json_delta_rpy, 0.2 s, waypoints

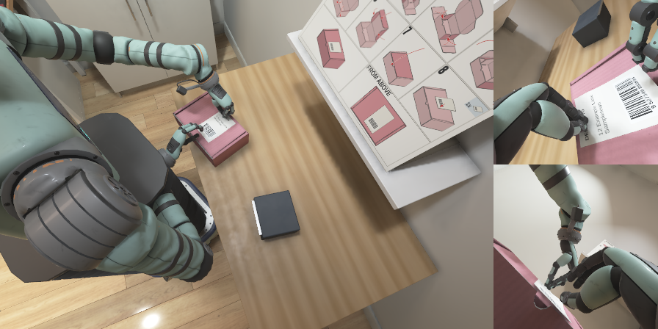R 309 -35 842, 85 -1 -53, 53 4 85, 16, tips 13 25 104, 18 54 105, 3 53 105. L 423 -35 823, 0 0 -100, -25 97 0, 0, tips 12 -36 103, 18 -41 105, 3 -40 104. Base. Camera 147 -422 1506, 27 27 -92, 72 -70 1

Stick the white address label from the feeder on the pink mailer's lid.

{"right": {"position": {"x": 6.9, "y": -0.8, "z": 6.4}, "rotation": {"roll": 0.2, "pitch": 0.5, "yaw": -0.3}, "grip": 0.11, "thumb": {"thumb_x": 0.0, "thumb_y": 3.0, "thumb_z": 0.0}, "index": {"index_x": 0.0, "index_y": -4.0, "index_z": 0.0}, "middle": {"middle_x": 0.0, "middle_y": -5.0, "middle_z": 0.0}}, "left": {"position": {"x": -1.2, "y": 9.3, "z": 10.8}, "rotation": {"roll": 0.0, "pitch": 0.1, "yaw": -1.0}, "thumb": {"thumb_x": 1.0, "thumb_y": 0.9, "thumb_z": 0.1}, "index": {"index_x": -0.5, "index_y": -3.8, "index_z": 0.4}, "middle": {"middle_x": 0.0, "middle_y": -5.5, "middle_z": 0.5}}}
